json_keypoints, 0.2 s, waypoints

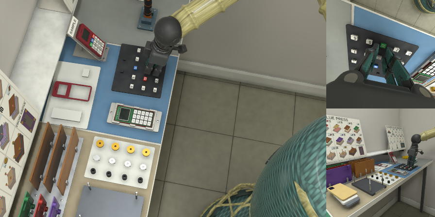R 698 -36 837, 13 10 -99, -60 80 0, 21. Base. Camera 158 548 2245, 26 -32 -91, -70 -71 5
{"arm": {"points": [682.4, -48.7, 955.4, 710.4, -52.4, 837.0, 686.2, -19.9, 837.2]}, "base": [0.0, 0.0, 0.000]}

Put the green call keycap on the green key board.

{"arm": {"points": [681.9, -49.0, 951.7, 710.7, -52.7, 833.5, 686.3, -20.4, 833.5]}}
